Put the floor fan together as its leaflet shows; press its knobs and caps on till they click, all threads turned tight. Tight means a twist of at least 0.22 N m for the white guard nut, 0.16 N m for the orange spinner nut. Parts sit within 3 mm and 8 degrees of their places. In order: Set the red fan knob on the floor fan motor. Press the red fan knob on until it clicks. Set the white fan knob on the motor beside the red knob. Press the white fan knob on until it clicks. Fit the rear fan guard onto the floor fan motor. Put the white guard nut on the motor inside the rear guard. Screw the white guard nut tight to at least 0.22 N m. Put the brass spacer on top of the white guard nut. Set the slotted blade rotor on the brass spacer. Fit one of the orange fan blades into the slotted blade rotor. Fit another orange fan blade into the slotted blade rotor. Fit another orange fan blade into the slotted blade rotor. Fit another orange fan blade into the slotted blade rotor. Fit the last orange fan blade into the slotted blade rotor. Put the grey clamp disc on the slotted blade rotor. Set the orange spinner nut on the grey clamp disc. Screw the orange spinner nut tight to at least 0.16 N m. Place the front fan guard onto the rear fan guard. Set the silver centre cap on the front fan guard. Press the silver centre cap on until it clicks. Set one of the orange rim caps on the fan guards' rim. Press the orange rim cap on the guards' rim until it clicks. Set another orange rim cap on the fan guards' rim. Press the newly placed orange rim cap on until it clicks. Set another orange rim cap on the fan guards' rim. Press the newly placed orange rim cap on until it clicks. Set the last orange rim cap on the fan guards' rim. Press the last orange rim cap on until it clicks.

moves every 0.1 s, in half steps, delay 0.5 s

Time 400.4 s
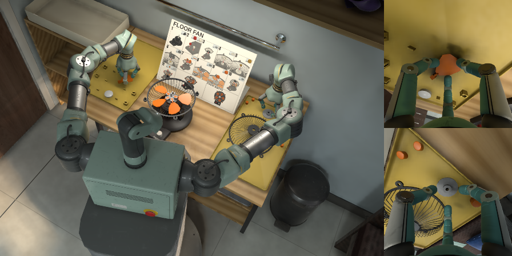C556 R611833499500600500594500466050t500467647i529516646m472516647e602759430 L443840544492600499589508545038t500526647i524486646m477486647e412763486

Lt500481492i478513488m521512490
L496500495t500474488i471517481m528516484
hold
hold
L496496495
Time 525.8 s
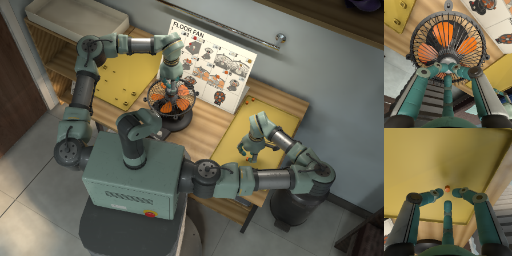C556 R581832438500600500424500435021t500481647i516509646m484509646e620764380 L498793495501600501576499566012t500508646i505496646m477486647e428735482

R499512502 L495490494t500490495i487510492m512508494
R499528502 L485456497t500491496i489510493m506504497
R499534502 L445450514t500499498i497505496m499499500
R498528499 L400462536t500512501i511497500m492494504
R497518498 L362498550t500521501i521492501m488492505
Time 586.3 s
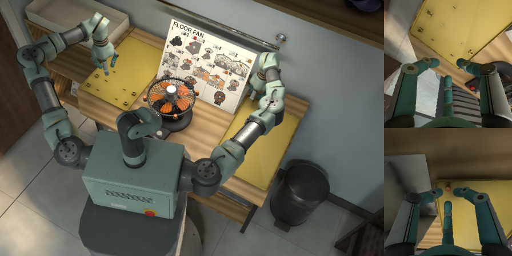C556 R594832517494600503548506413025t500480647i518510647m482510647e589763445 L426800523500600500575500566040t500528647i524486646m476486646e377740472

R495508496
R494520495500502500500
R494532495
R495530496
R498524496
R498516496
R500508497
R498504496
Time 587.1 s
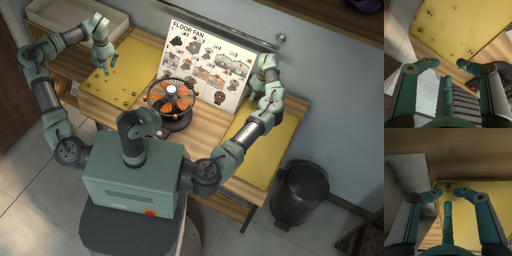C556 R593835516494600503548506413025t500480647i518510647m482510647e588764445 L426800523500600500575500566040t500528647i524486646m476486646e377740472

hold
Rt500504500i496498500m504498500
Rt500505500
R500496497500502500500t500505500i496497500m504498500
Rt500505500i495497500m504497500
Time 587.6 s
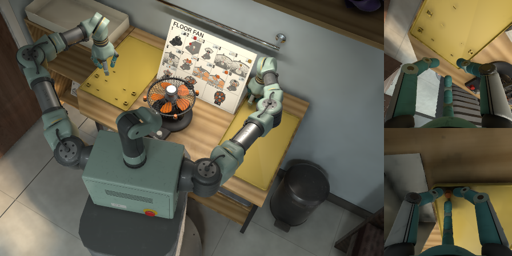C556 R593840517494600503548506412025t500480647i518510647m482510647e588767445 L426800523500600500575500566040t500528647i524486646m476486646e377740472

Rt500505500i495497500m504497500
R498498499t500501500i499500500m505497500
Rt500499499m505497500
R500498497m505497500
Rt500502499i498498499m501500499
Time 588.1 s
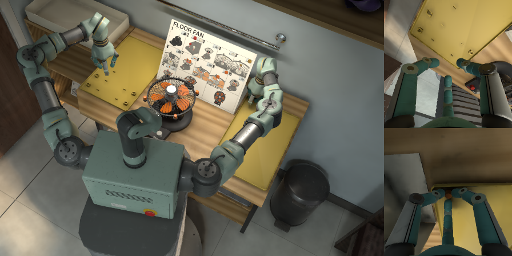C556 R593840516494600503547506412016t500485647i514508647m486508647e588768445 L426800523500600500575500566040t500528647i524486646m476486646e377740472

Rt500506498i494495497m505498497
R500496497t500508497i490494495m508496495
R500492497
R498484496502498501500
R501474496
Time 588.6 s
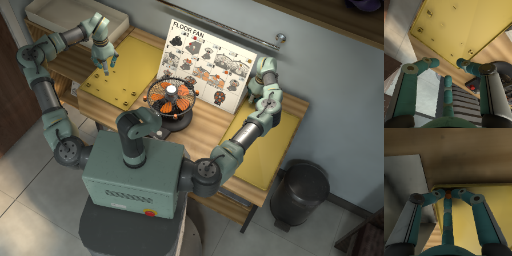C556 R593840517494600503547506412011t500485647i513508647m491505647e587768446 L426800523500600500575500566040t500528647i524486646m476486646e377740472

R503468492t500507497
R505466489i490494495m508496495
R506468485
R502478487
hold
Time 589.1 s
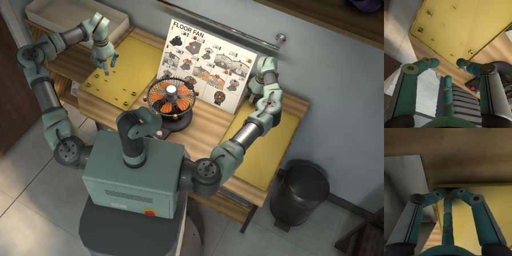C556 R593839517493600503548506412008t500487646i512508647m492504646e587767446 L426800523500600500575500566040t500528647i524486646m476486646e377740472

hold
hold
R488492466500502497500
R475486435
R463476401500504497500
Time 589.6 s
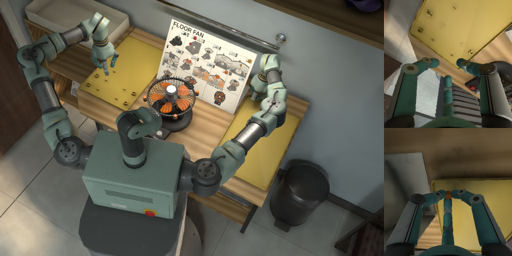C556 R595833515493600504548506412008t500487646i512508647m492504646e590764443 L426800523500600500575500566040t500528647i524486646m476486646e377740472

R453472384500506500500t500508497i489493494
R434462390497508500500t500508496i488493493m509496495
R413452412497508500500t500509496
R389438452496508499500i488492493m510496495
R376428487497508498500t500508496
R368422515497506498500
